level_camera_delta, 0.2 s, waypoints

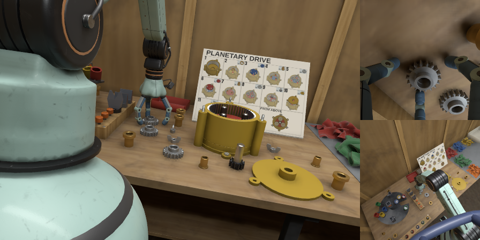R -69 327 850, 0 100 0, 32 0 -95, 79, tips 0 -45 147, 44 27 147, -39 22 147. Base. Camera 342, 4 35 94, 99 -12 0

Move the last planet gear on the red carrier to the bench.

R500494500500500501497t500502500i497496500m500500500 B500500500
